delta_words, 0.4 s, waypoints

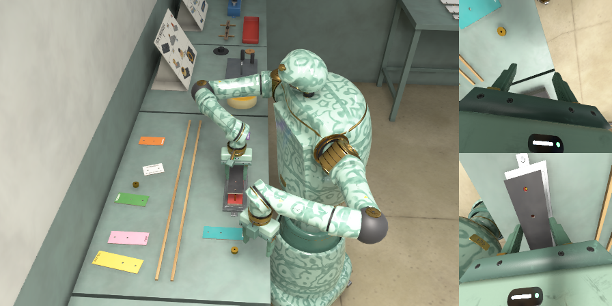R 36 1162 1277, 0 100 0, -100 0 5, 54. L 95 1089 887, 0 100 0, 79 0 -62, 73. Base. Camera 1251, 1 64 77, 100 -1 0

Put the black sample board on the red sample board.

R down 16 close 10 L right 0 B500500500
